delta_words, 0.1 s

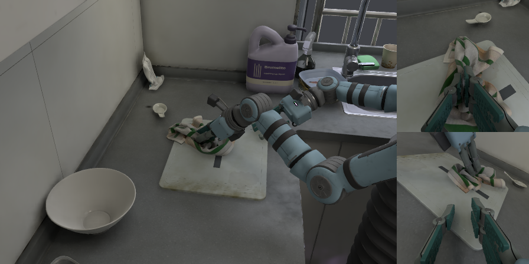R 192 650 960, -86 43 -28, -42 -27 86, 30. L 19 642 910, -53 70 47, 59 -10 80, 3. Camera 680, 0 57 82, 100 -1 0

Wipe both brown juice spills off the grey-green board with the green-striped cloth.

R down 10 away 1 tipright 1 L right 20 down 4 away 10 tipnear 1 open 2
